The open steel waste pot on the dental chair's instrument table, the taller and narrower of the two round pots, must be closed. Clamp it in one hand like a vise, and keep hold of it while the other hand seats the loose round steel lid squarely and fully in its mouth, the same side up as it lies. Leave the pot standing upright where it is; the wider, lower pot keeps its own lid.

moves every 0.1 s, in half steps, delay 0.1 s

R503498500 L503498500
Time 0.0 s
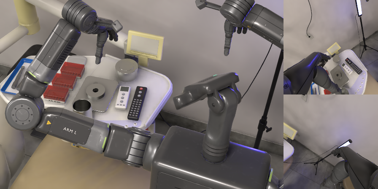C545 R572715521500600500537500593096t515488623i521606624m504606625r487607622l472604602e626690454 L476721518500600500463500407096t515512623i521394624m504394625r487393622l472396602e424724457

hold
Li501500500r500511501l500502501
Li502500500m501500500r500542494l502524507
Lm502500500r502564467l506554496
Li502500500r503553448l507562468
Lr502525452l504540454
Ll502513464
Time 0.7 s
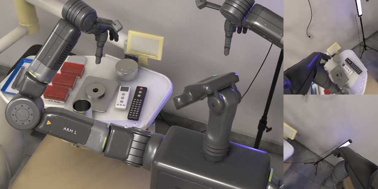C545 R572715521500600500537500593096t515488623i521606624m504606625r487607622l472604602e626690454 L476721518500600500463500407096t515512623i523395624m506394625r490460582l478458588e424724457

hold
Lr500500498
Lr500500499l501500498
Ri501500500r500489501l500498501
Ri502500500m501500500r500458494l502476507 Ll500500498
Rm502500500r502436467l506446496 Ll500500498
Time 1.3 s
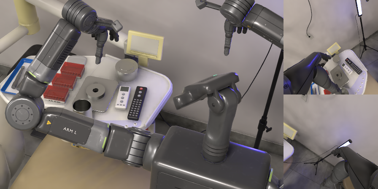C545 R572715521500600500537500593096t515488623i522605624m504606625r487601622l472603603e626690454 L476721518500600500463500407096t515512623i524395624m506394625r490460566l479461562e424724457

Rm502500500r503447447l507438468
Ri501500500r502475452l504460454 Ll500500498
hold
Rl501500485
Rr500500498l501500497 Li500502501
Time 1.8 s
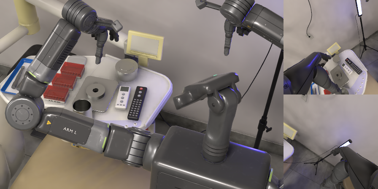C545 R572715521500600500537500593096t515488623i524605624m506606625r490540568l478539564e626690454 L476721518500600500463500407096t515512623i524395624m506394625r490460566l478461560e424724457

Rl501500498 L494512498500508500500t500498501i500503501m500501500
L483534496499522502500t500494502i500505502m500503501r500500498l501500499e483562527
Rr500500499l500500498 L475554494497532500500t500498501i500501500m500503500r501500500l501500500e480582528
R500500500l500500498 L472558495497536500500e483572503
L473560496497538500500r500500501e486554478
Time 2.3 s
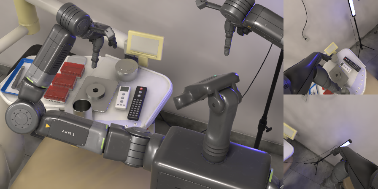C545 R572715521500600500537500593096t515488623i524605624m506606625r490540566l479539561e626690454 L472729517500600499449499414096t515509624i524400626m506397626r490460566l479461559e421738460

L475558494497536500500
L473560493497536500500
L471560492497536500500
L470560494497538500500
L471560496496538502500
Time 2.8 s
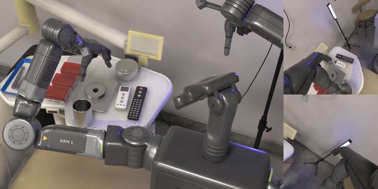C545 R573715520500600500537500593096t515488623i524605624m506606625r490540566l478539560e626690454 L464745516499600497423497436096t515510624i524401626m506397625r490460566l479461559e419745450

L471560496499536502500
L472560495499536502500
L473560493497538500500
L472560495497536500500
L473558496497536500500
